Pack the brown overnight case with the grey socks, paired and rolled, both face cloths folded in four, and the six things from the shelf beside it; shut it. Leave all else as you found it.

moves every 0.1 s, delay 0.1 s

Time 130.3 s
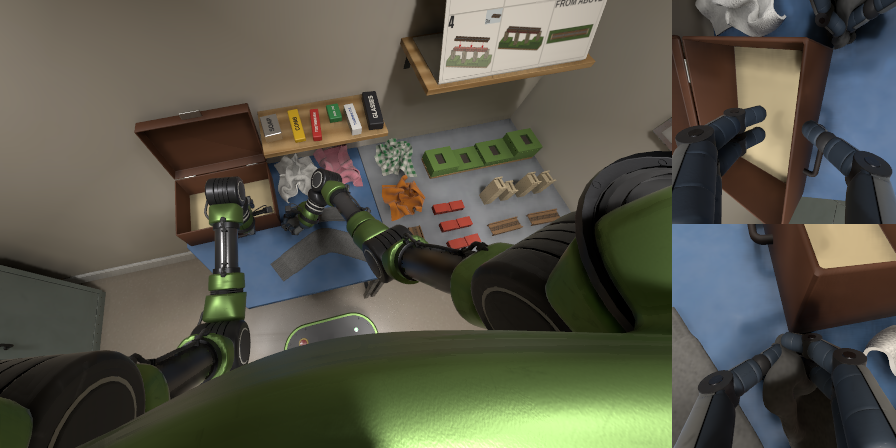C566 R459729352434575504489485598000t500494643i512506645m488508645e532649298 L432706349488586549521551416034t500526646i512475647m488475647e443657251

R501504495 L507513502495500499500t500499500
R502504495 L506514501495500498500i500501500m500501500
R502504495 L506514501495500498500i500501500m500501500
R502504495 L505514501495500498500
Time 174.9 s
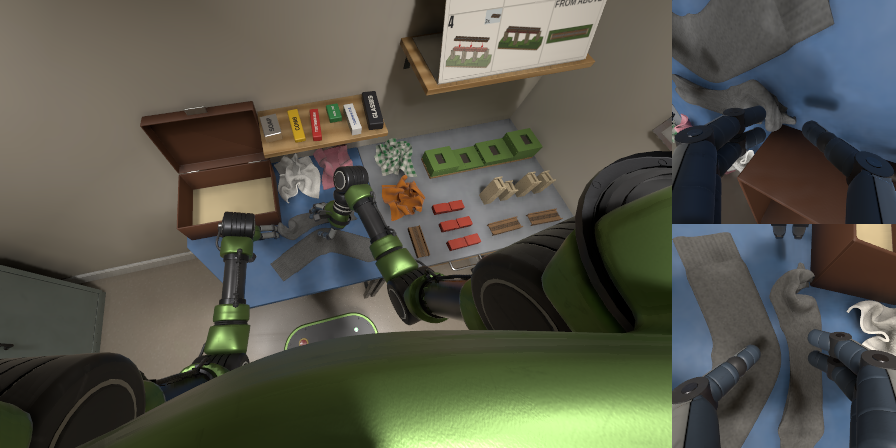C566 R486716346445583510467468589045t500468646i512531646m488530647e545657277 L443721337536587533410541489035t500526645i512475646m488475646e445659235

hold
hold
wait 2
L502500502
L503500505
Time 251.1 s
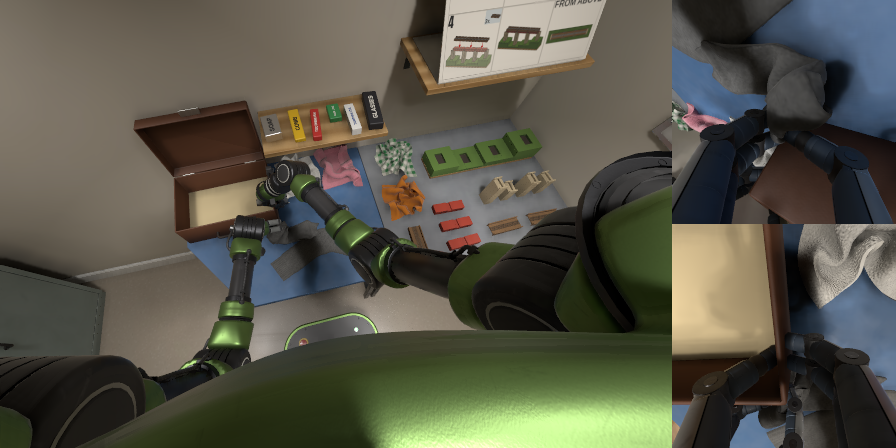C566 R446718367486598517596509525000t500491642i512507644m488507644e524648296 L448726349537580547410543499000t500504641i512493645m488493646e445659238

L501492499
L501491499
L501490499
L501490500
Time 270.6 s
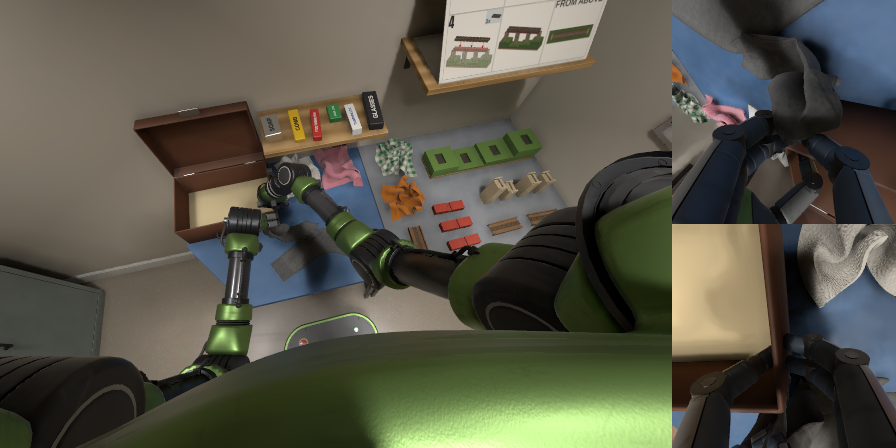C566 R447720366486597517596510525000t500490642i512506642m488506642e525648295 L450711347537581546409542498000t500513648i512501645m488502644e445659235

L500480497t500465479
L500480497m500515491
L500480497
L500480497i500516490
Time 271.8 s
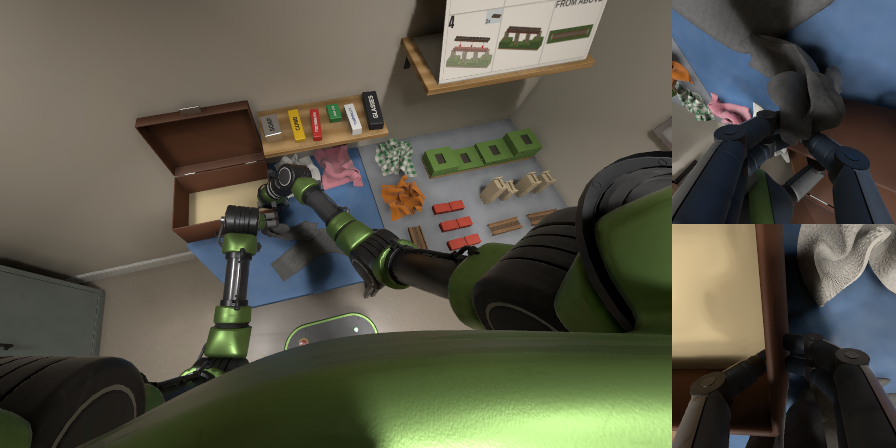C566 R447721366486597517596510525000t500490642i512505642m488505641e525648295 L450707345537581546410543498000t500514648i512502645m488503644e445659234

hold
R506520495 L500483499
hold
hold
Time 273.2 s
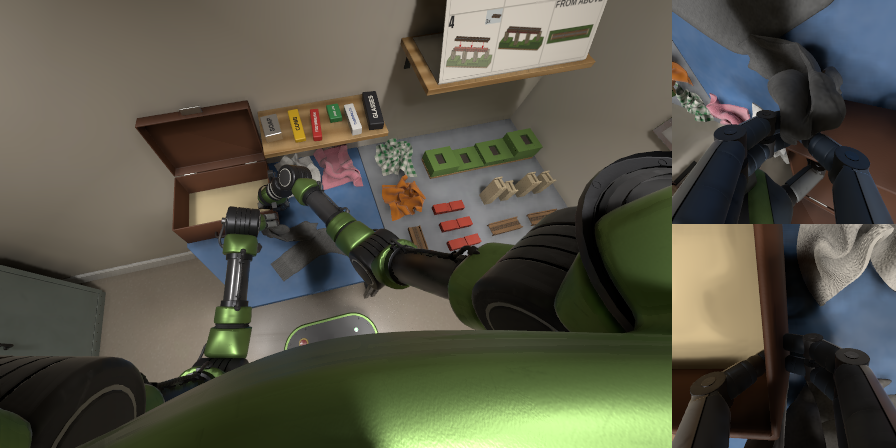C566 R447722365486598517596509525000t500490642i512505642m488506642e525648295 L450709345537581546410543498000t500514648i512502645m488503644e445659233

R506518497 L499497501
R505517497 L499498501
R505517497 L500498501
R505516498 L500498501
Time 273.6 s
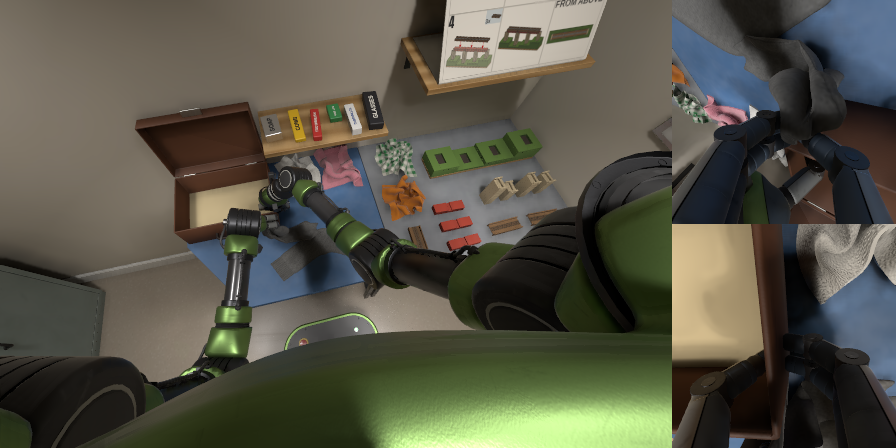C566 R447724365486598517596509525000t500490642i512505642m488506642e525648295 L450711346537581546410543498000t500513648i512502645m488503644e445659234

L500499501
L500500501
L499501501
L499503502t500465479
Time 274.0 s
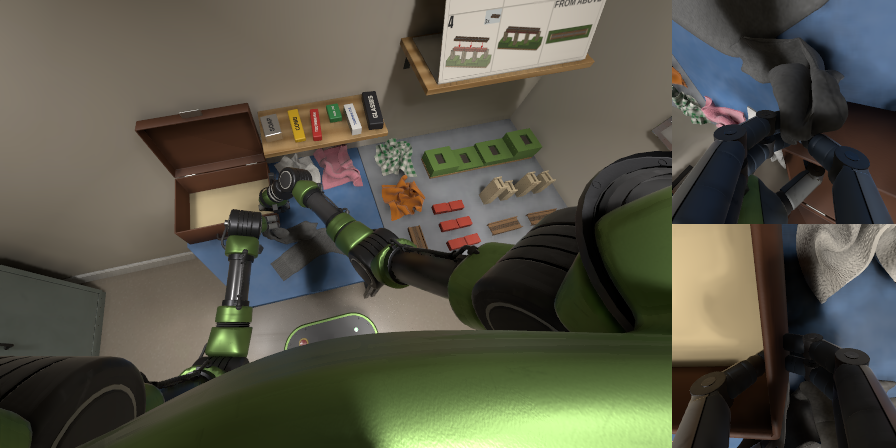C566 R448719365486598517596509525000t500490642i512505642m488506642e525642295 L451708346537580546410543499000t500513648i512502645m488503644e446653234

L500504502
L500505502
L500506501
L500507501
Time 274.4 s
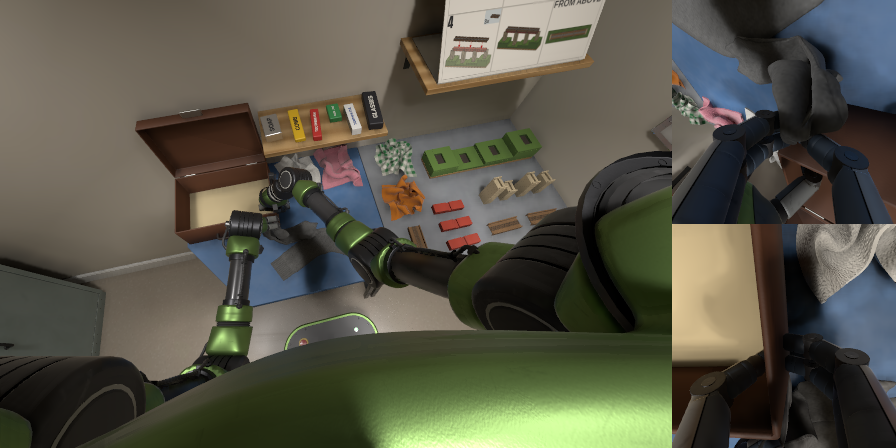C566 R448719365486597517596509525000t500490642i512505642m488506642e525642296 L450710347537580547410543499000t500512647i512501645m488502644e446653235

L500508501
L500508502m500516491
L500509502
L500509502
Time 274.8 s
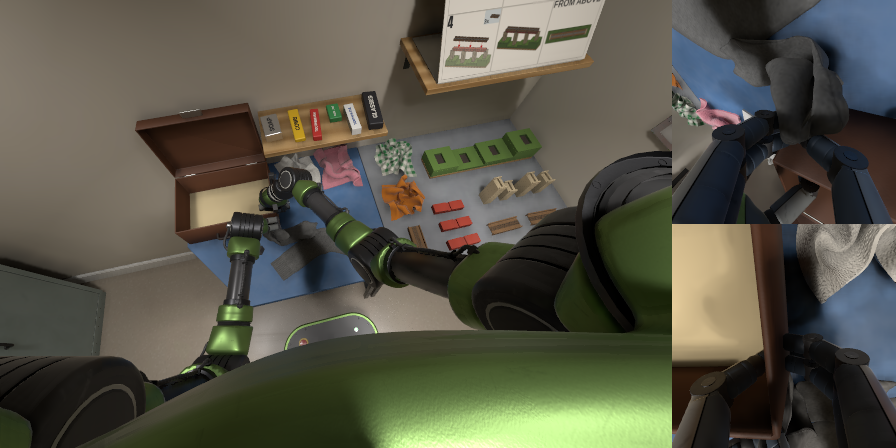C566 R448719365486597517596509525000t500490642i512505642m488506642e525642296 L450712347537580547410543499000t500511647i512501645m488502644e446653236

L500509502
hold
L500504501
hold
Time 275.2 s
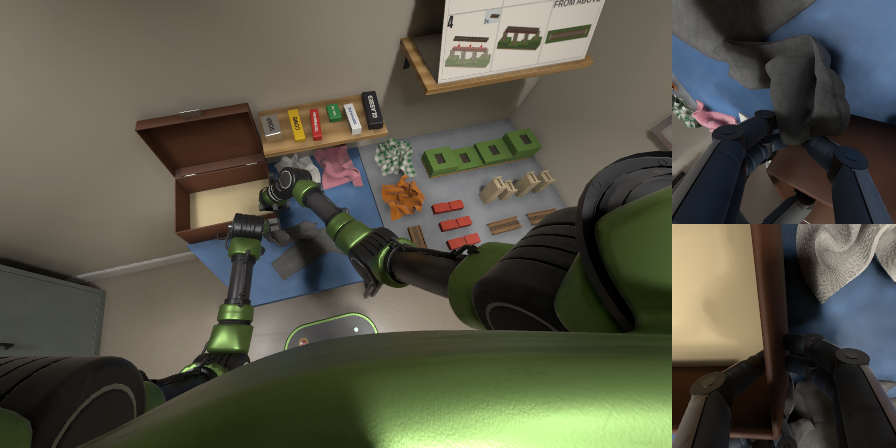C566 R448719365486597517596509525000t500490642i512505642m488506642e525642296 L450715348537580547410543499000t500511647i512501645m488502644e446653237

hold
L500500501
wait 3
L500501502
L501501503
hold
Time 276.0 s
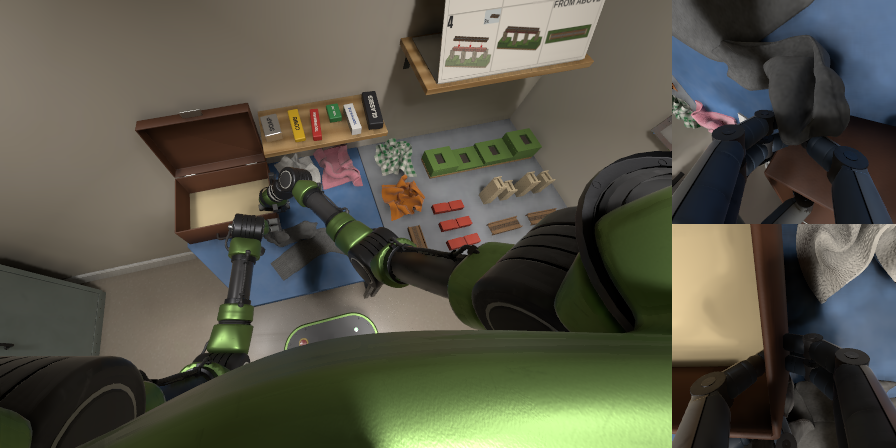C566 R448719365486597517596509525000t500490642i512505642m488506642e525642296 L450716348537580547410543499000t500511647i512501645m488502644e446653237

hold
L500500501
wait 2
R505513499
R505512499
R505511499
hold
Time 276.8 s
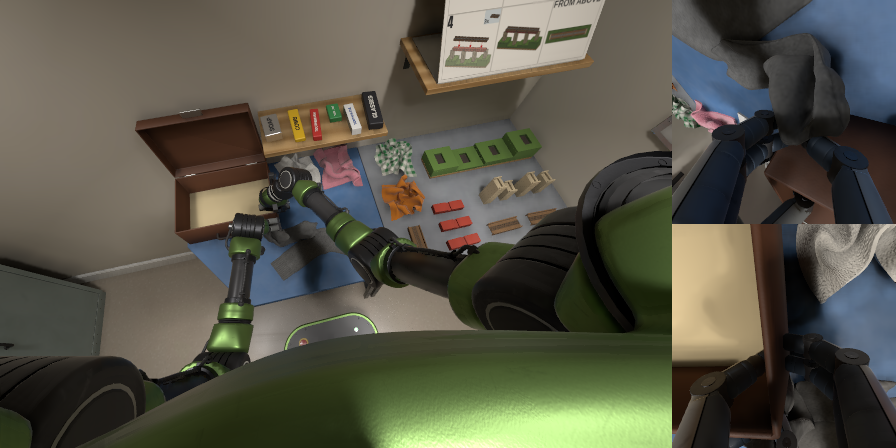C566 R448719365486597517596509525000t500490642i512505642m488506642e525642296 L450716348537580547410543499000t500511647i512501645m488502644e446653237

R505510499
hold
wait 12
L501502500501499502500
L502504499501498504500
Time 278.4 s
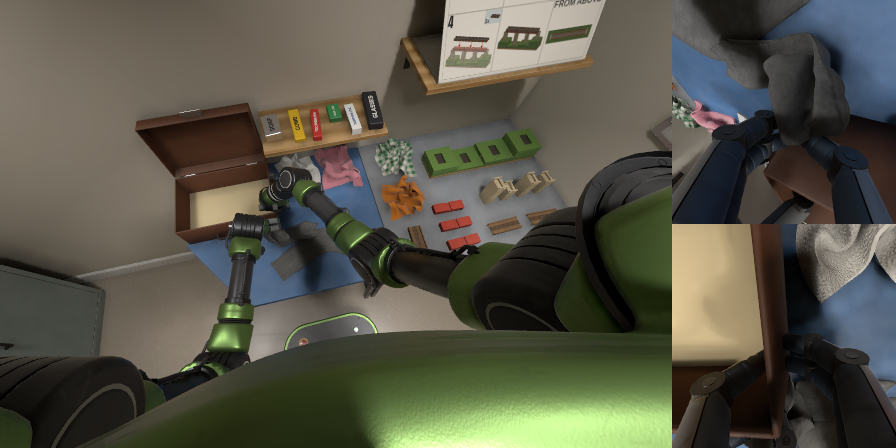C566 R449719365486598517596509525000t500490642i512505642m488505642e525642296 L450716348537580547410543499000t500511647i512501645m488502644e446653237

L502507497502497507500
L503510496502495509500
L503512495503494511500
L503513495503494511500
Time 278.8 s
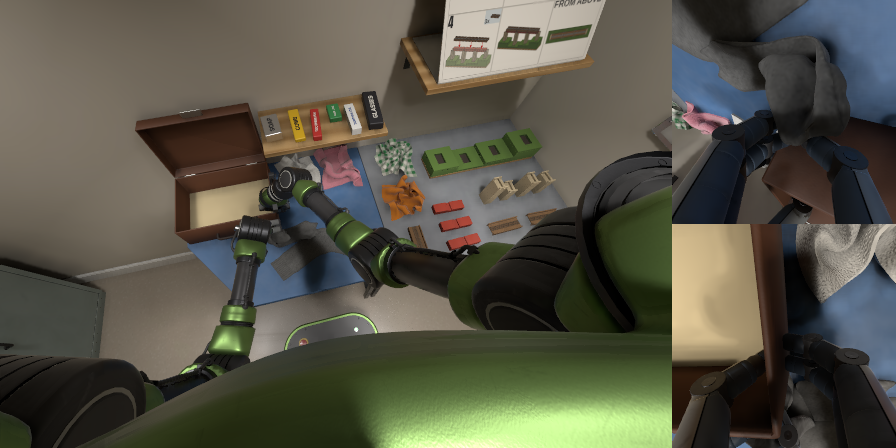C566 R449719365486598517596509525000t500490642i512505643m488505642e525642296 L450718347530581550407537497000t500511647i512501645m488501644e446653235

L503514495504494512500
L503513495504494512500
L503513495504494512500
L503511496503494511500
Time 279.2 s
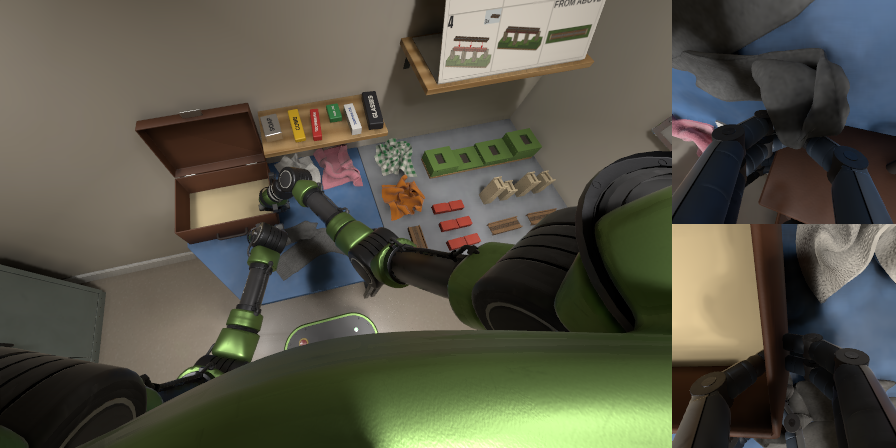C566 R449719365486598517596509525000t500490642i512505643m488505642e525642296 L451722346515582555403524491000t500511647i512501645m488501644e446653234

L503510497503495509500
L502508498502496507500
hold
hold
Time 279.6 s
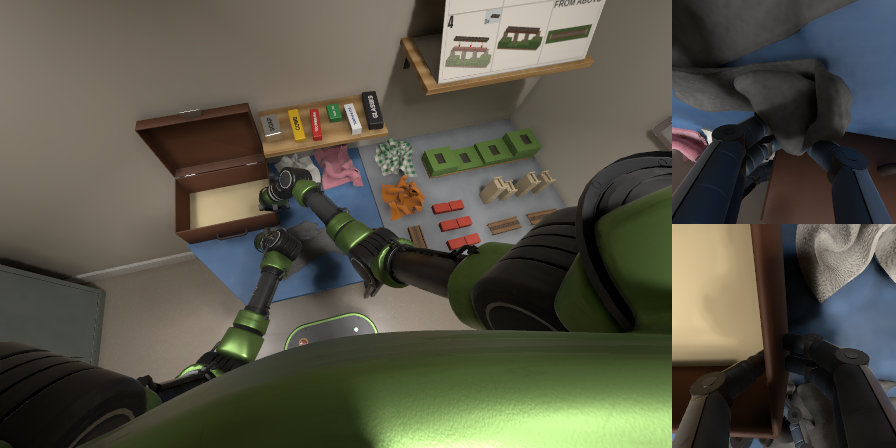C566 R449719365486598517596509525000t500490642i512505643m488505642e525642296 L451726344502581558402513485000t500511647i512501645m488501644e446653235

L501501500500500501500
hold
hold
hold
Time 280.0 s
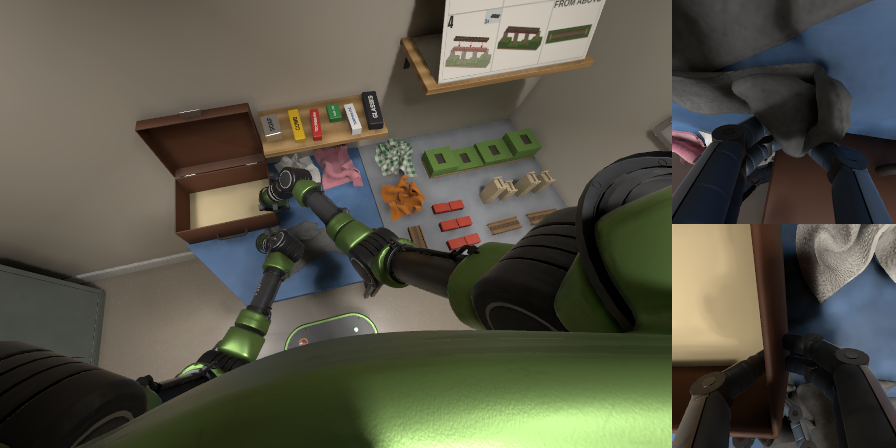C566 R449719365486598517596509525000t500490642i512505643m488505642e525642296 L451726344500581559402511485000t500511647i512501645m488501644e446653235

L501501499
L501501497
L502502495
L502501494
L503501493
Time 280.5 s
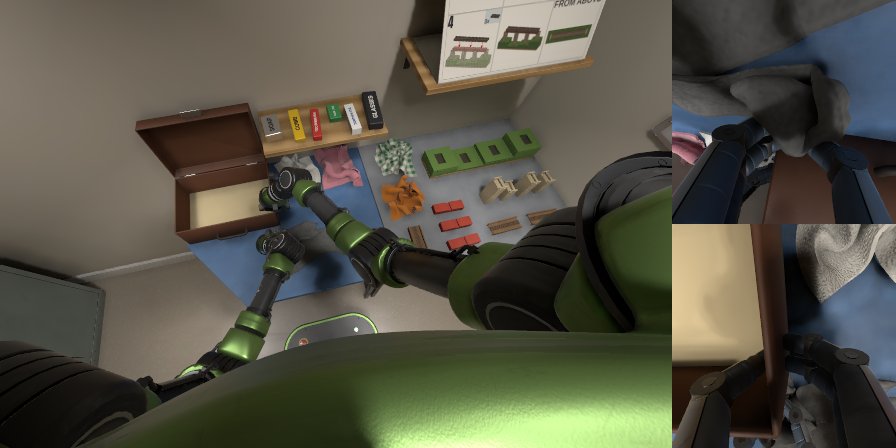C566 R449719365486598517596509525000t500490642i512505643m488505642e525642296 L451727343500581559402511485000t500511647i512501645m488501644e446653235

L503501493
L503501493
L503501494
L503501494
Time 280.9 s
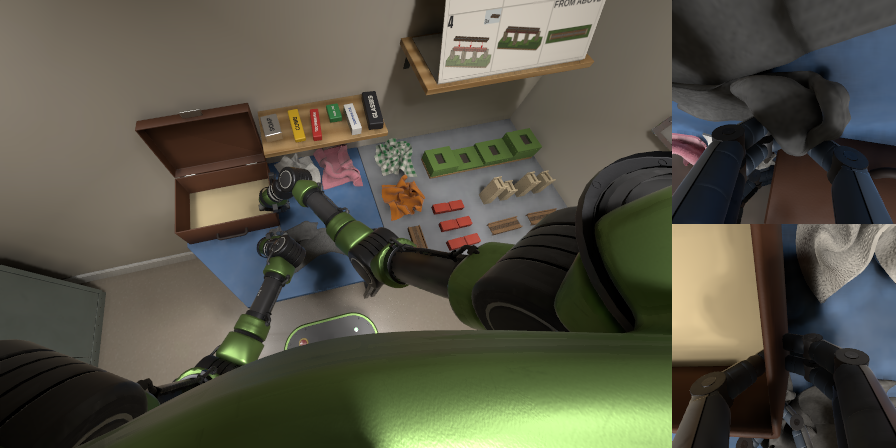C566 R449719365486598517596509525000t500490642i512505643m488505642e525642296 L452727341500581559402511485000t500511647i512501645m488501644e445653233

L503501494
L502501494
L503501494
L503500494
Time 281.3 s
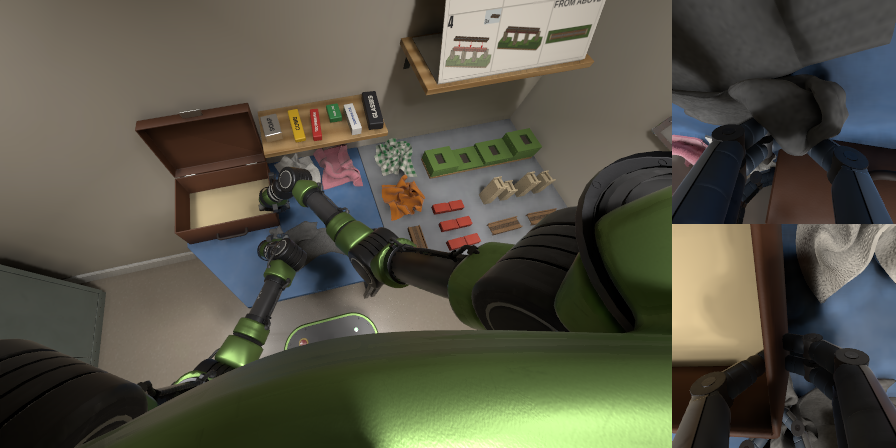C566 R449719365486598517596509525000t500490642i512505643m488505642e525642296 L453727339500581559402511485000t500511647i512501645m488501644e445653231

L503500494
L502500493
L502500493
L502500493
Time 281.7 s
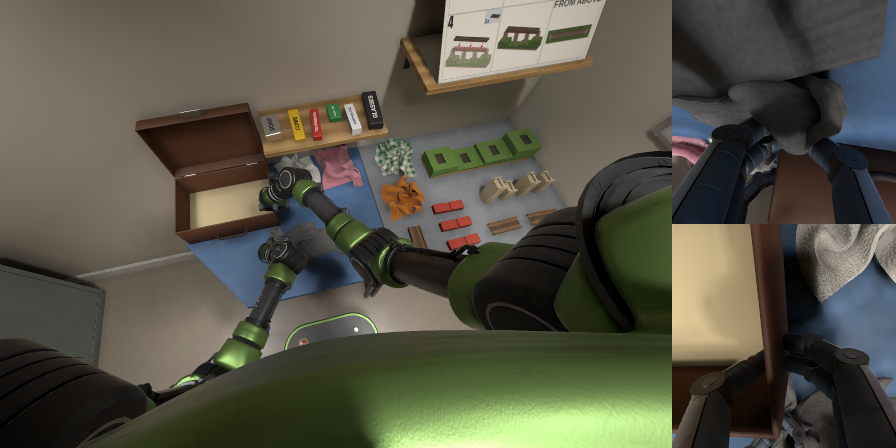C566 R449719365486598517596509525000t500490642i512505643m488505642e525642296 L453727336500581559402511485000t500511647i512501645m488501644e444653230

L503500494
L503501493
L503500493
L503500492
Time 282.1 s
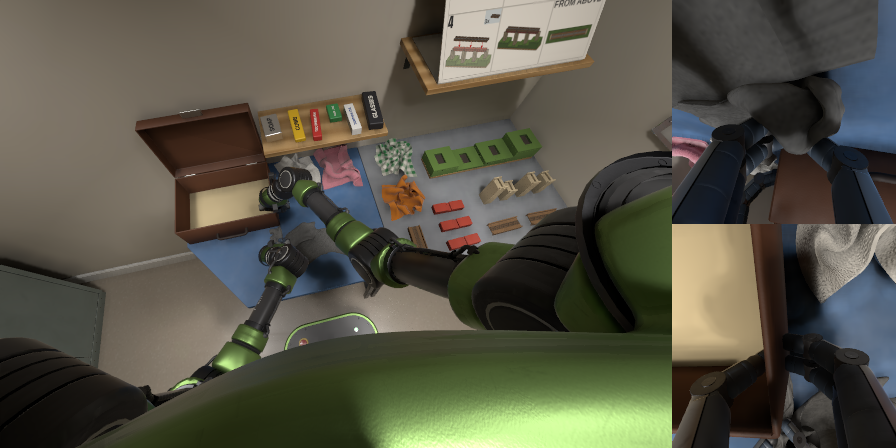C566 R449719365486598517596509525000t500490642i512505643m488505642e525642295 L454727334500581559402511485000t500511647i512501645m488501644e443653228

L502500492
L502501492
L502501491
L503500490
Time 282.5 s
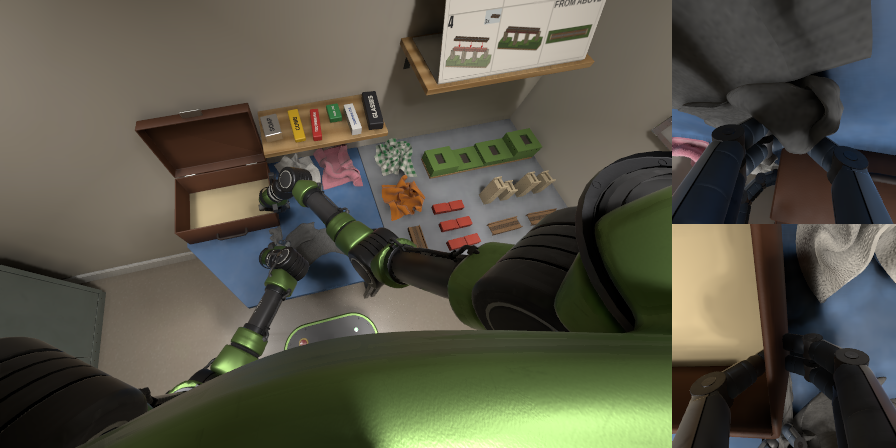C566 R449719365486598517596509525000t500490642i512505642m488505642e525642295 L455727333500580559402511485000t500511647i512501645m488501644e443653226

L503500489
L503500489
R505510499 L502501488
L502501487i500518489
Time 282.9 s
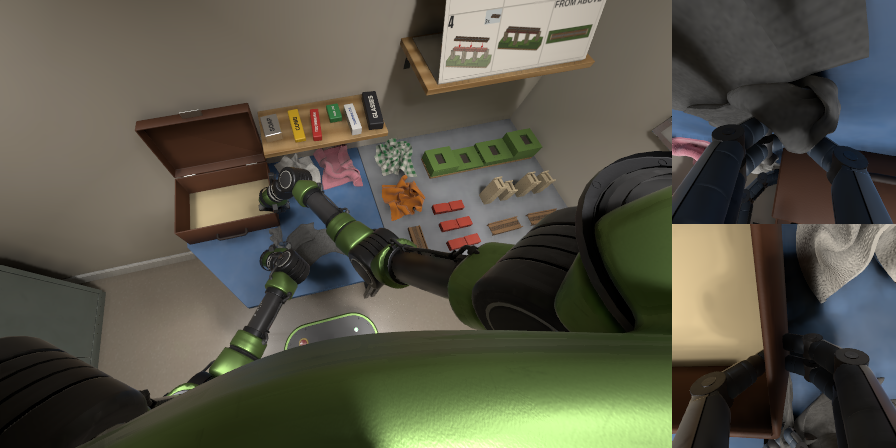C566 R447724365486598517596509525000t500490642i512505642m488505642e524648296 L454732332500580560402512485000t500510647i512500645m488501644e441658225

L502501487
L502501487
hold
Li500520488
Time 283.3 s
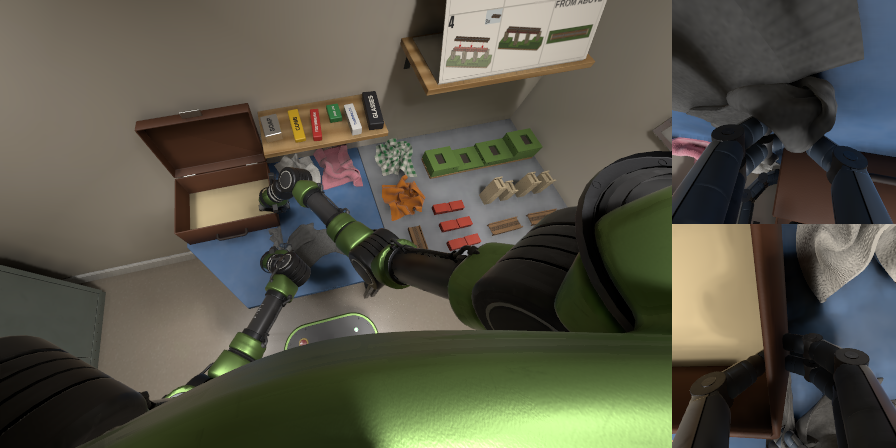C566 R447724365486598517596509525000t500490642i512505642m488505642e525648295 L455732330500580560402512485000t500510647i512499646m488501644e441658224

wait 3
L501500489
L502500487
L502501485
L502501484
L502501483
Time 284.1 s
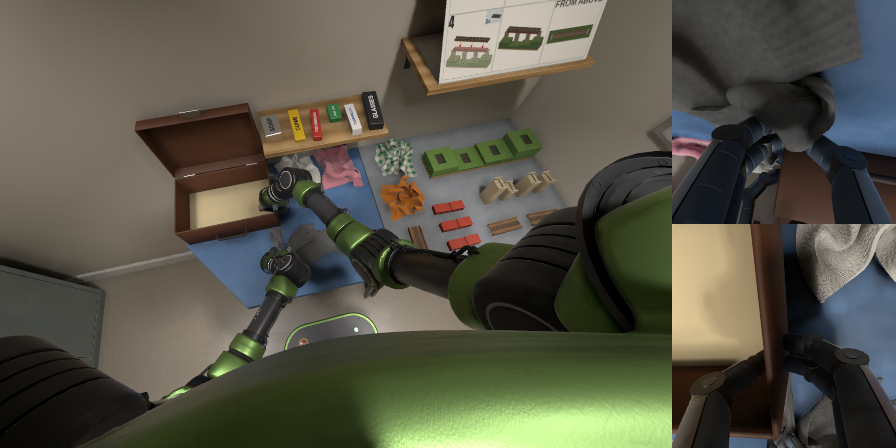C566 R447724365486598517596509525000t500490642i512505642m488505642e525648295 L455732329500580560402512485000t500510647i512498647m488501644e440658223

L502501482
L502501482
L502501481
L502501481
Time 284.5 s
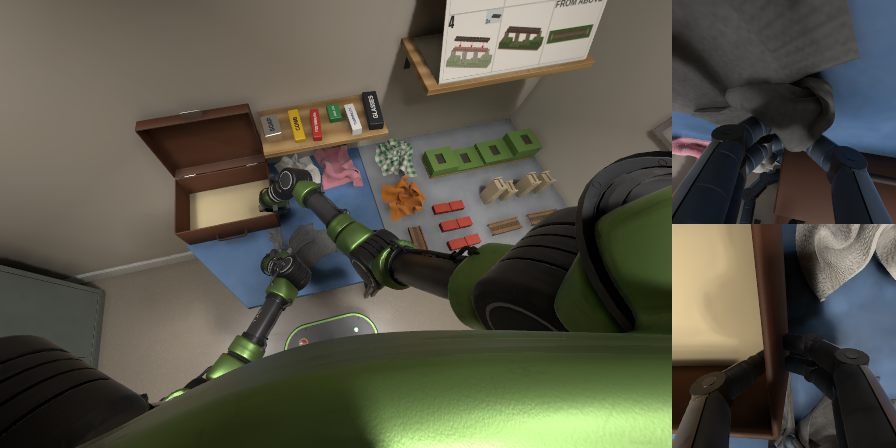C566 R448724364486598516596509525000t500490642i512505642m488505642e525648295 L456732328500579561402512485000t500510647i512498647m488501644e440658222

L502500481
L502501481
L502501480m500517490
L502501480
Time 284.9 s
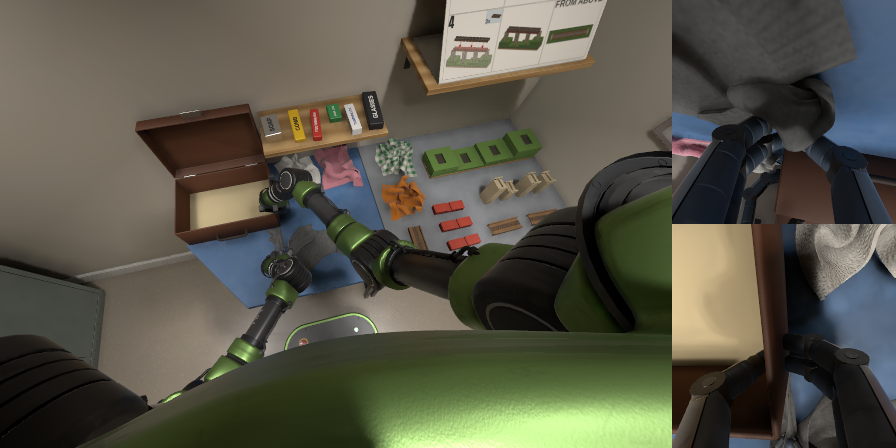C566 R448724364486598516596509525000t500490642i512505642m488505642e525648294 L456732326500579561402512485000t500509647i512498647m488501645e439658221

L502500479
L502500478
L502500478
L501501478
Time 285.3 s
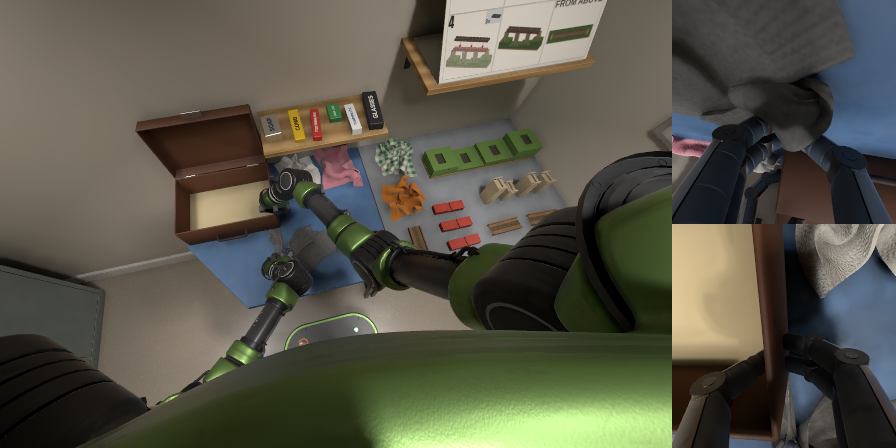C566 R448724363486598516596509526000t500490642i512505642m488505642e525649294 L457732325500579561402512485000t500510647i512499647m488500645e438658220

L501501478
L502498482
L502499495
L502501498
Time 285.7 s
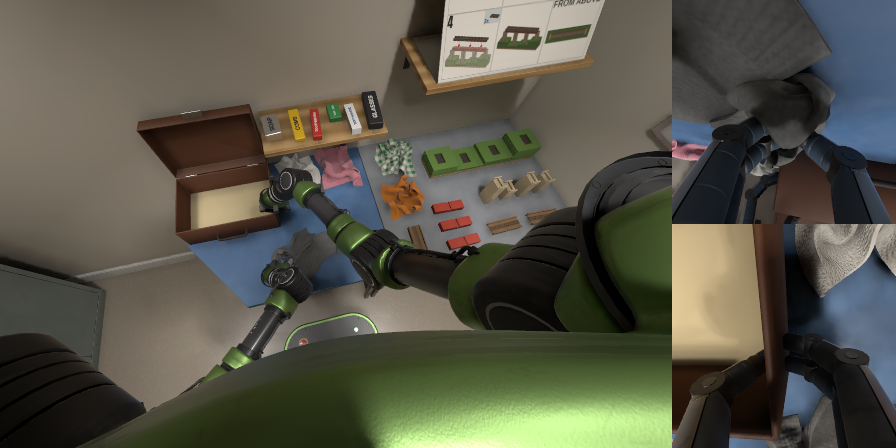C566 R449719364486598517596509525000t500490642i512506643m488505642e525642296 L458726319500581559402511485000t500509646i512499646m488499645e436651218

L502501498
L502501497
L502500496
L501500496
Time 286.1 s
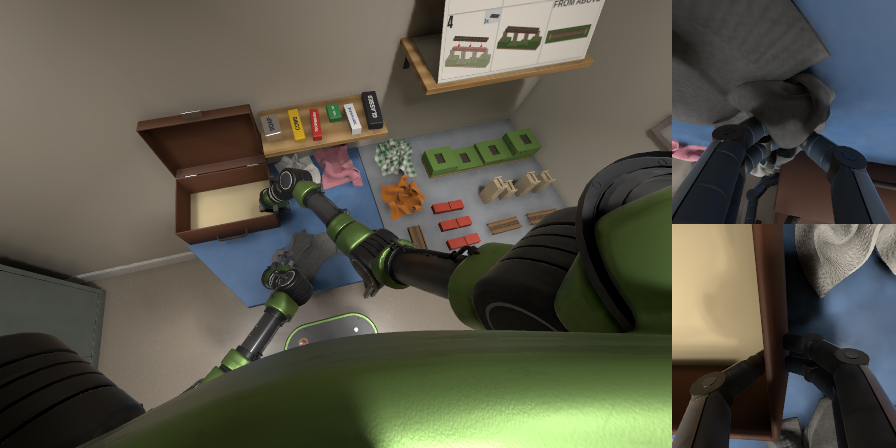C566 R449719364486598516596509525000t500490642i512506643m488505642e525643295 L458726317500581559402511485000t500509646i512499646m488499645e435651217

hold
hold
hold
hold
hold
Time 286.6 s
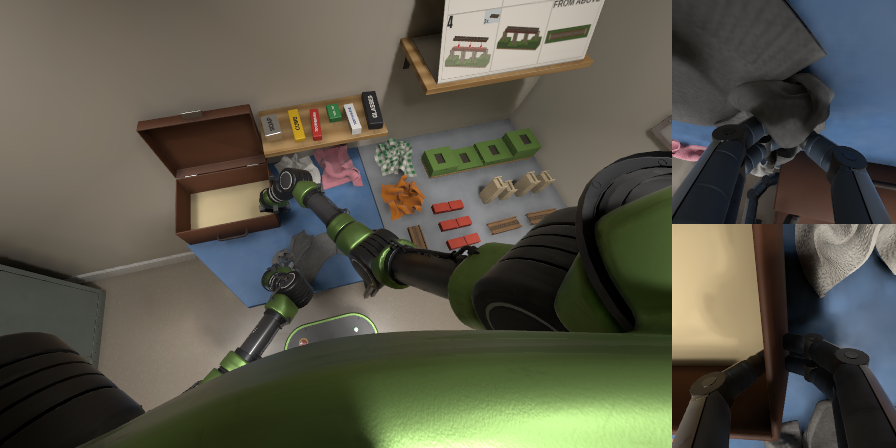C566 R449719364486598516596509525000t500490642i512506643m488505642e525643296 L459726316500581559402511485000t500509646i512499646m488499645e434651216

L501501502
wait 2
R502504504 L500501502
R503506506
R503505508 L500501502
R503504509
hold
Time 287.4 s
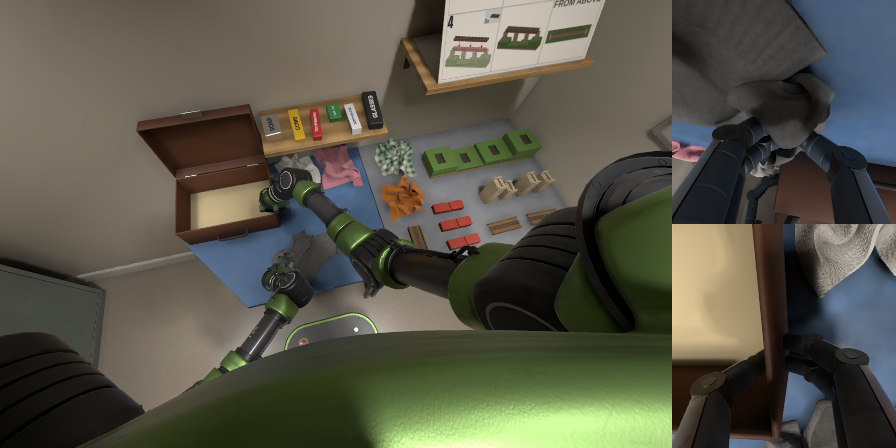C566 R449719364487598516596509525000t500489642i512506643m488505642e526642295 L459726316500581559402511485000t500509646i512499646m488499645e435651216

R502504507
hold
hold
L499497501498500500500
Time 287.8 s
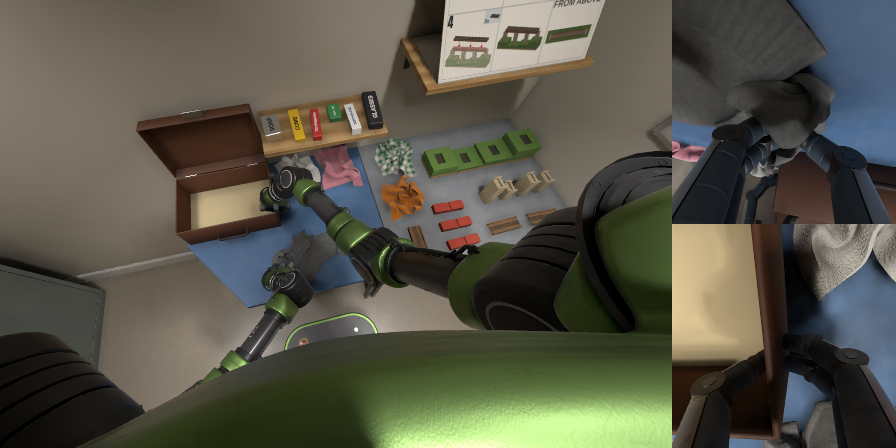C566 R449719365487598516596509525000t500489642i512505643m488505642e525642296 L459727316500581559402511485000t500509646i512499646m488499645e435651216

L497493501495499500500
Rt500521490i500488495m500489496 L494488502492499500500
Rt500516493i500491497m500492497 L492486504490498500500
Rt500506498i500497499m500497499 L489485505488498500500
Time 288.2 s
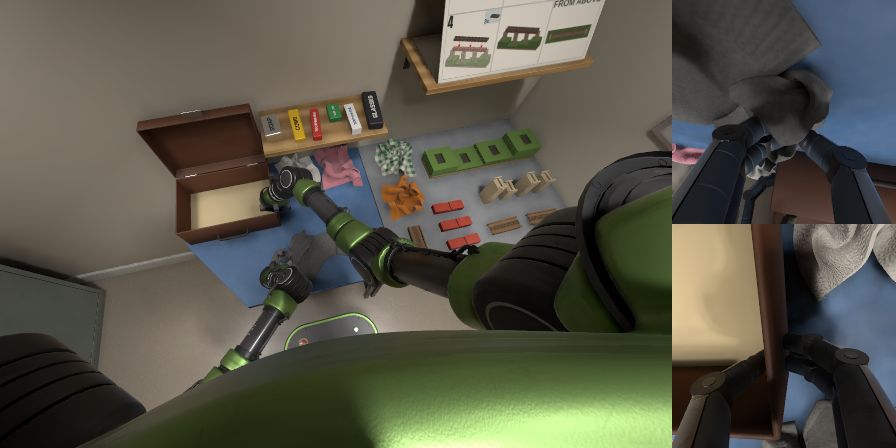C566 R449719365487598516596509525000t500489643i512506643m488505643e525642296 L457724316500584554402510483000t500509646i512499646m488499645e435651216

Rt500499500i500501500m500501500 L488487505487498501500
Rt500498500i500502500m500502500 L486491505487498501500
Rt500501499i500501500m500501500 L485495506488498501500
Rt500501499i500501500m500501500 L484498506489498501500
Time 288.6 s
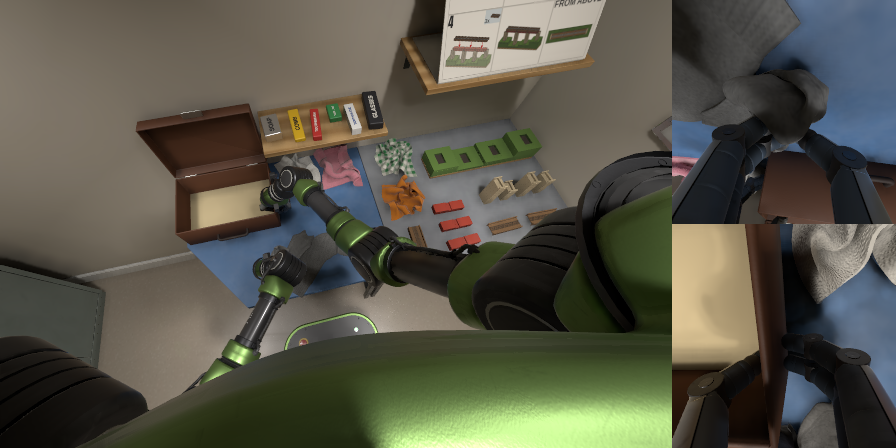C566 R449720366487598516596509525004t500486643i512507643m488507643e525642296 L453720317498591541402507480000t500509646i512499646m488499645e439652218

Rt500498499i500504500m500504500 L484500505490499501500
Rt500492501i500511502m500511502 L483503505491499501500
Rt500492502m500510503 L482506506492499502500
Rt500489502i500513503m500513503 L481509507492499502500
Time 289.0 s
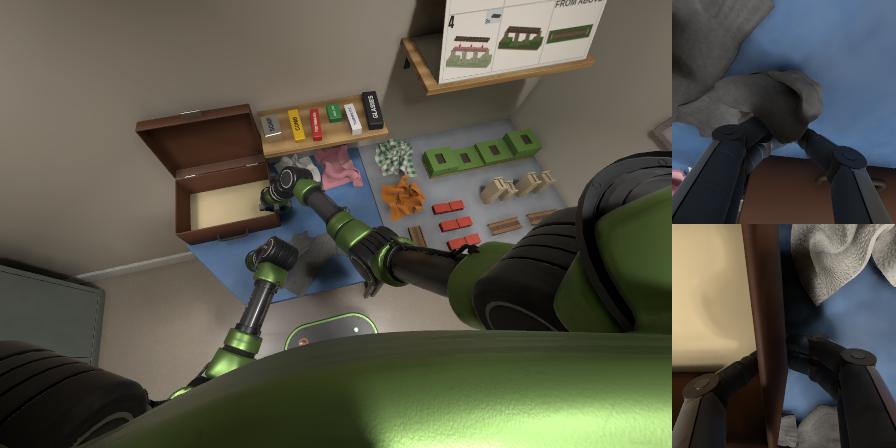C566 R448725366487598516596509525014t500482643i512513644m488512644e524647296 L446726319497595530403504477000t500508646i512499646m488499645e442658223

Rt500494501i500509502m500509502 L481510508493499502500
Rt500496500i500508501m500508501 L484510507494499501500
Rt500498501m500505501 L488509505495499501500
L493506502
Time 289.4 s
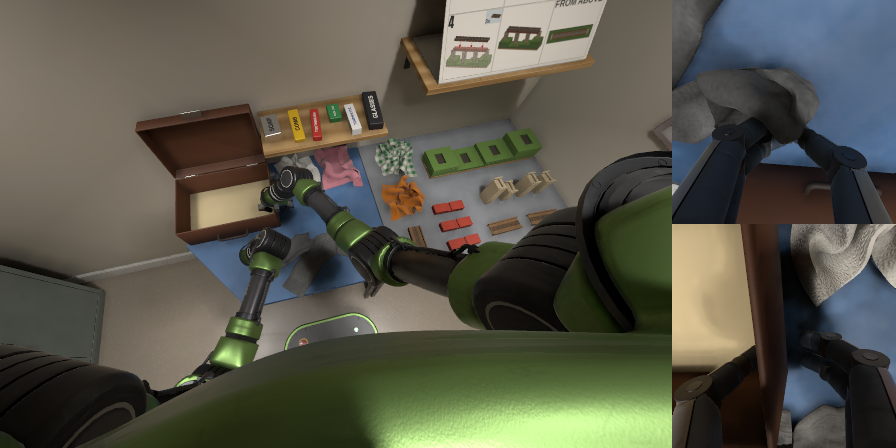C566 R448725366487598516596509525032t500474645i512524646m488523646e524647296 L439730321495598522403501476000t500508646i512499646m488499645e444659229

hold
Rm500501500 L499500499500500500500
hold
L501500499
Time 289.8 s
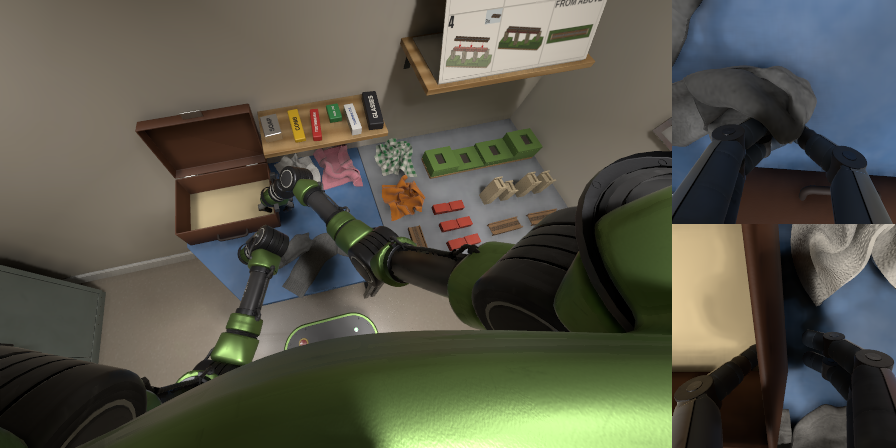C566 R448725366487598516596509525036t500473646i512525646m488525647e524647296 L438731322495598520403500476000t500508646i512499646m488499645e445659231

hold
R500497499
R500494499
R500490499501500500500i500501501m500501500 Lt500472483i500517490m500516491
R500486499 Lt500484491i500506495m500506496
